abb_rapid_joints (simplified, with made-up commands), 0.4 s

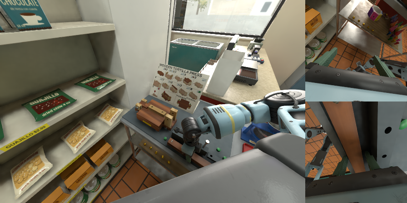R joints 96 56 -117 125 -106 77 37, 283 -283 847, -20 -15 -97, 59 -81 0, 53. L joints 13 73 -76 129 -45 -23 -88, 188 209 778, 47 -57 -67, -63 -75 20, 110. Torso joints 490. Base. Head -17 41. Camera 130 -24 1422, 72 -21 -66, -28 -96 0
T_ROB_R: MoveAbsJ [95.5,55.6,-117.4,124.8,-105.9,77.1,36.8], v10, fine, tool0;
T_ROB_R: g_MoveTo 52.7;
T_ROB_L: MoveAbsJ [13.0,73.5,-76.0,129.1,-44.5,-23.2,-88.4], v10, fine, tool0;
T_ROB_L: g_MoveTo 110.0;
Set_torso [490.3];
Set_base [0.0,0.0,0.0];
Set_head [-16.5,41.3];

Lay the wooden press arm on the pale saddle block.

T_ROB_R: g_MoveTo 15.7;
